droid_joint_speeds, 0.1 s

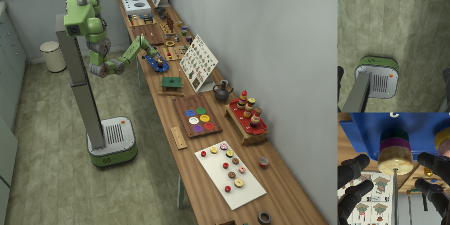R joints -41 -14 65 58 10 -94 -30, 533 99 946, 57 8 -82, -15 99 0, 55, tips 18 -36 147, 18 36 147, -18 35 147, -18 -35 147. L joints 89 29 69 1 137 124 -126, 96 750 1008, 0 0 -100, 100 10 0, 126, tips 18 74 147, 18 -74 147, -18 -74 147, -18 74 147. Torso joints 745. Base. Camera 108 -1669 2141, 20 68 -71, 96 -28 0

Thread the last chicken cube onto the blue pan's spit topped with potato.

[0.24, -0.69, 0.48, 0.63, 0.38, -0.38, -0.30, 0.63, 0.000, 0.013, 0.000, 0.000, -0.011, 0.000, 0.000, -0.011, -0.001, 0.000, 0.011, -0.001, -0.01, 0.01, -0.01, 0.00, 0.00, 0.00, 0.01, 0.00, 0.000, 0.000, 0.000, 0.000, 0.000, 0.000, 0.000, 0.000, 0.000, 0.000, 0.000, 0.000, 0.000, 0.000, 0.000, 0.00]
